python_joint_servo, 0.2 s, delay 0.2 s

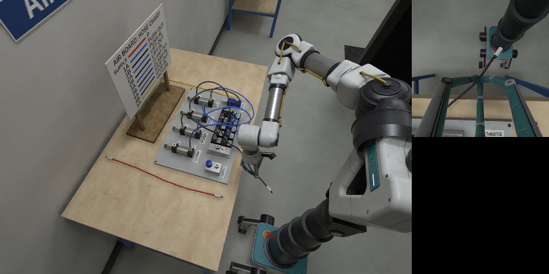R joints 72 54 -116 137 65 -74 27, 264 -173 865, -23 -2 -97, 47 87 -13, 0, tips 0 -7 200, 1 3 199, -7 3 201. Torso joints 491. Base. Camera 330 331 1841, 18 -53 -83, -95 -31 -1
arm.servo_j([1.252, 0.934, -2.019, 2.398, 1.141, -1.298, 0.479])
arm.gripper.move(0.000)
arm.move_thumb(0.000, -0.007, 0.200)
arm.move_index(0.001, 0.003, 0.199)
arm.move_middle(-0.007, 0.003, 0.201)
torso.move(0.491)
base.move(0.000, 0.000, 0.000)

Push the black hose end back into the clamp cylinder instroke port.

arm.servo_j([1.207, 0.986, -2.061, 2.389, 1.038, -1.244, 0.382])
arm.gripper.move(0.015)
arm.move_thumb(0.000, 0.009, 0.194)
arm.move_index(-0.014, -0.008, 0.191)
arm.move_middle(0.015, -0.008, 0.191)
